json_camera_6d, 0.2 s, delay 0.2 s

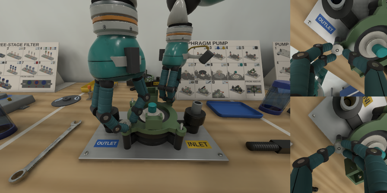R 80 -3 304, -1 90 43, -57 35 -75, 13, tips 0 -16 143, 12 12 145, -12 16 146. L -38 49 198, 1 91 41, 76 -27 59, 15, tips 0 16 144, 12 -20 147, -12 -12 145. Base. Head 0 25. Camera 215, 0 -91 -42
{"right": {"position": [0.080, -0.003, 0.304], "rotation": [0.824, 0.252, -0.508, -0.567, 0.351, -0.745], "gripper": 0.013, "thumb": [0.000, -0.016, 0.143], "index": [0.012, 0.012, 0.145], "middle": [-0.012, 0.016, 0.146]}, "left": {"position": [-0.038, 0.049, 0.198], "rotation": [-0.649, -0.305, 0.697, 0.760, -0.274, 0.589], "gripper": 0.015, "thumb": [0.000, 0.016, 0.144], "index": [0.012, -0.020, 0.147], "middle": [-0.012, -0.012, 0.145]}, "base": [0.000, 0.000, 0.000], "head": [0.000, 0.438]}

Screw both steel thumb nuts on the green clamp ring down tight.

{"right": {"position": [0.079, 0.000, 0.306], "rotation": [0.746, 0.293, -0.597, -0.665, 0.317, -0.676], "gripper": 0.020, "thumb": [0.000, -0.020, 0.144], "index": [0.012, 0.017, 0.145], "middle": [-0.012, 0.018, 0.146]}, "left": {"position": [-0.040, 0.048, 0.201], "rotation": [-0.549, -0.339, 0.764, 0.836, -0.236, 0.496], "gripper": 0.023, "thumb": [0.000, 0.019, 0.144], "index": [0.012, -0.022, 0.147], "middle": [-0.012, -0.018, 0.145]}, "base": [0.000, 0.000, 0.000], "head": [0.002, 0.437]}
